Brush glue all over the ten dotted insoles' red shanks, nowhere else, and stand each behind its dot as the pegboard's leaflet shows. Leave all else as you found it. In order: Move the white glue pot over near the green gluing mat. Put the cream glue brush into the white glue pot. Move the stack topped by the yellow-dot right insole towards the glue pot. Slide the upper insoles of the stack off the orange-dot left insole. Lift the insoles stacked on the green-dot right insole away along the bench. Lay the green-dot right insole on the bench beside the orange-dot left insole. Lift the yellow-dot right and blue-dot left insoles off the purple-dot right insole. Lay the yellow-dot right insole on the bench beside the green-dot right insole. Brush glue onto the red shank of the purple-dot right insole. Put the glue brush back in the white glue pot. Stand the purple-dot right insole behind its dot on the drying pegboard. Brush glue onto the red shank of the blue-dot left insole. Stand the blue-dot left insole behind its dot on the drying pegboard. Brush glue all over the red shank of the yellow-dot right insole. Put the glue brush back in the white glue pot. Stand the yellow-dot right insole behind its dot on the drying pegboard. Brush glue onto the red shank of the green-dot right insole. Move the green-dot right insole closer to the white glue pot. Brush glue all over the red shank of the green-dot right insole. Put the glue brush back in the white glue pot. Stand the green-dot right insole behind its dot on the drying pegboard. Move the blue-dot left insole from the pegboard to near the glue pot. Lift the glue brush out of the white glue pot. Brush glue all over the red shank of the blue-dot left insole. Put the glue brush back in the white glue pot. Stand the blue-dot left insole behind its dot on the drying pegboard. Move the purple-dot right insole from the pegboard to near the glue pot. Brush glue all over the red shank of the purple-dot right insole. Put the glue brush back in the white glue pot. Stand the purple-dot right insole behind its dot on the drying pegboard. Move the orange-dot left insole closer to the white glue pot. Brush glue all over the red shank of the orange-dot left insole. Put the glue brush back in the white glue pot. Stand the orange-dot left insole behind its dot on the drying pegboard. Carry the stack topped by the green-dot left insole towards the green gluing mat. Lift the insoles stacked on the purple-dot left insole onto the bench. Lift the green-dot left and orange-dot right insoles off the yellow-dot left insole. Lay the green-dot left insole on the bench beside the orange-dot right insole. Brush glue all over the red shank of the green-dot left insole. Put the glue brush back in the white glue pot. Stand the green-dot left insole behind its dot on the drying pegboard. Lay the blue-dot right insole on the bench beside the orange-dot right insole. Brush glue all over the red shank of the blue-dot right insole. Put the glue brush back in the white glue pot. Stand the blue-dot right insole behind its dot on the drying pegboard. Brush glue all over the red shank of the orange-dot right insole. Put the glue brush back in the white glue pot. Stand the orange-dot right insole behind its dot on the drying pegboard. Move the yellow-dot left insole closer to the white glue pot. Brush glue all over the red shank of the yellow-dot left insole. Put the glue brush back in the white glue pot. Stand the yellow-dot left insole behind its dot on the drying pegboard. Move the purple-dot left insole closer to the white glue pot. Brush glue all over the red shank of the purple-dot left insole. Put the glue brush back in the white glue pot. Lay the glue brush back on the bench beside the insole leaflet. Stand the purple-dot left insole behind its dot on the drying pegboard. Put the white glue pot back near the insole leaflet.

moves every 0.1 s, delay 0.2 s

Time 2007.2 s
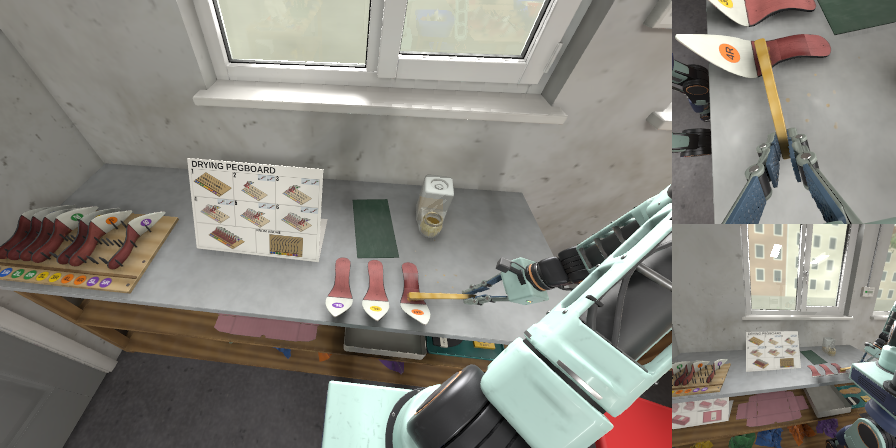C549 R600686340456588518504482598013e604545299 E506549

R486502501
R499503500
R511502499
R520500499500500499500
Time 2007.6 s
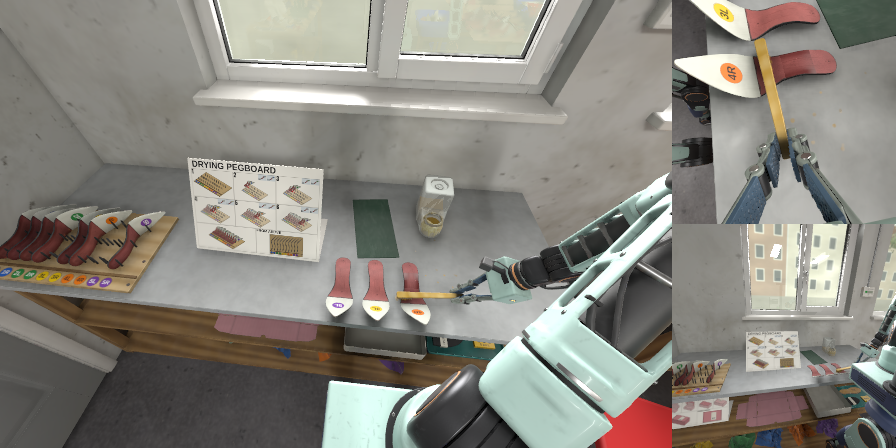C549 R592686340457589518504482598013e602542299 E506549

R524499498
R521500499
R503499500
R485497501
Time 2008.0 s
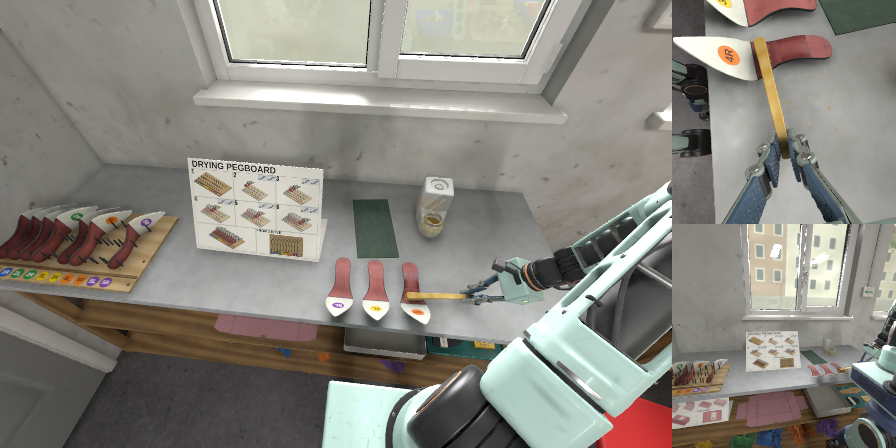C549 R600686340458589518504482598013e603544299 E506549

R475498502500500499500
R475500502
R486502501
R499502500500500500500
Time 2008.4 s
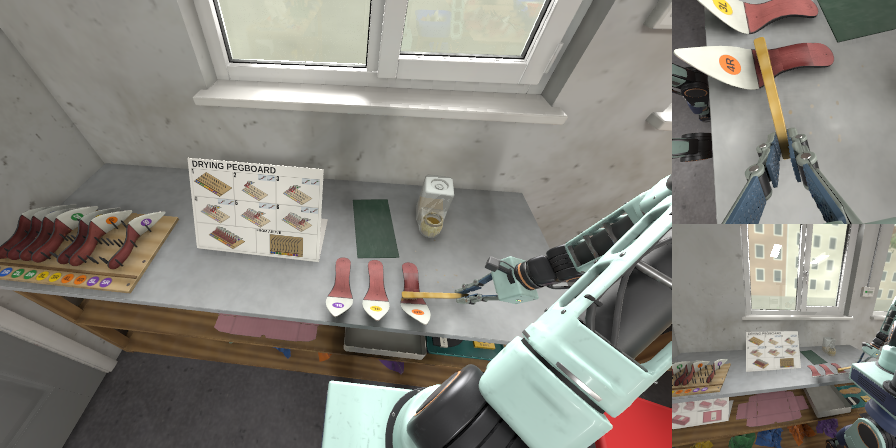C549 R594685340459589518504482598013e602542299 E506549

R511501499
R519500498500500499500
R522500498
R520500499
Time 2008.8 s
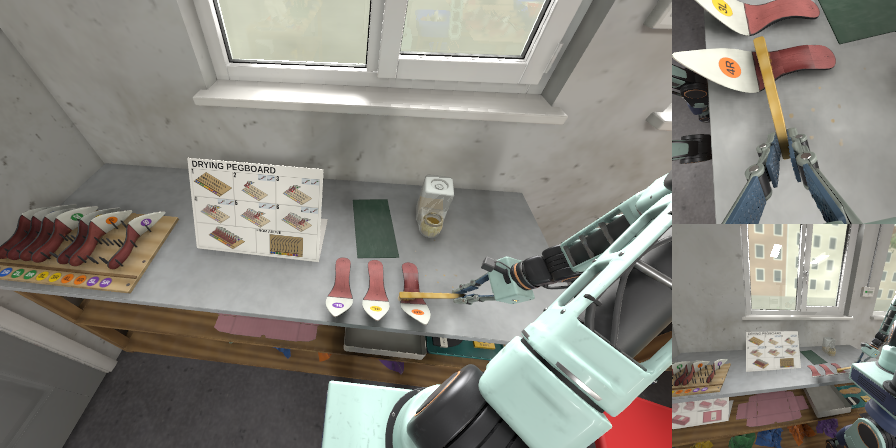C549 R595686340459589518504482598013e601542300 E506549

R513500500
R504500500499501499500
hold
hold
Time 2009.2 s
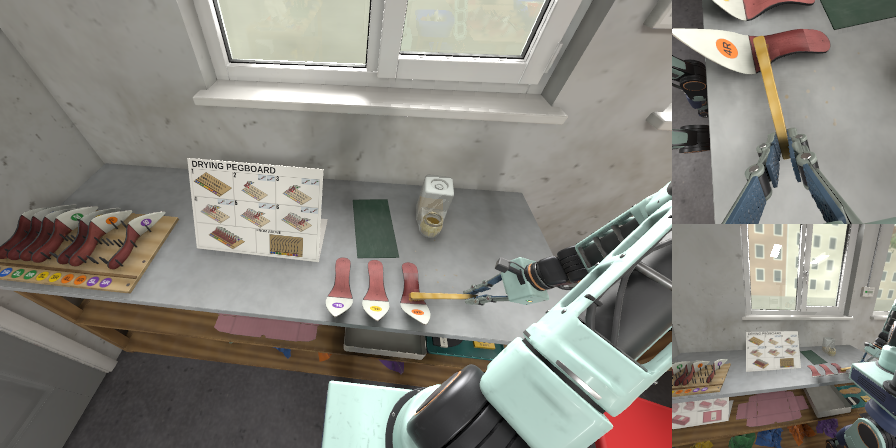C549 R602686340459590518504482598013e603544299 E506549

hold
hold
hold
R491498501
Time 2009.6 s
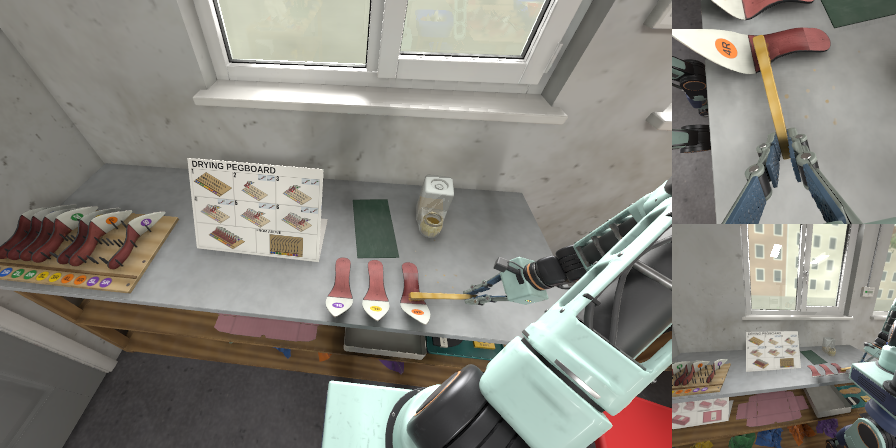C549 R601686340460590517504483598013e603544300 E506549

R482497501
R477498501
R477501501
R487502501
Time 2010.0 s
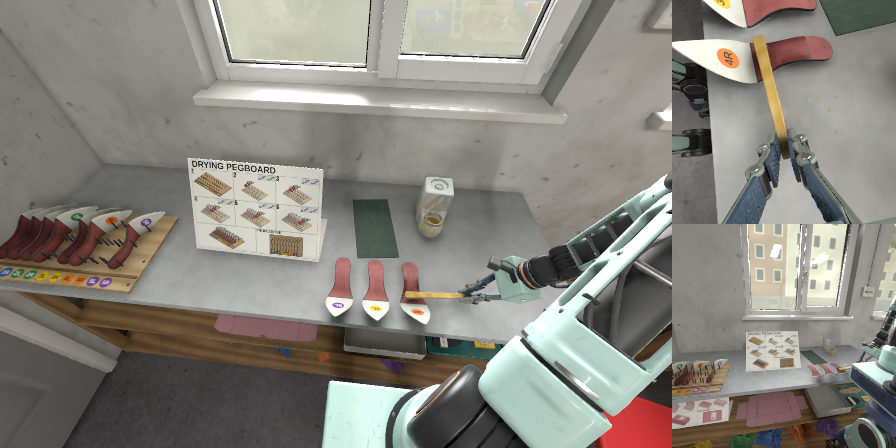C549 R596685340460590517504483598013e601542300 E506549

R499502501
R511501500
R520500498
R524500498500500499500
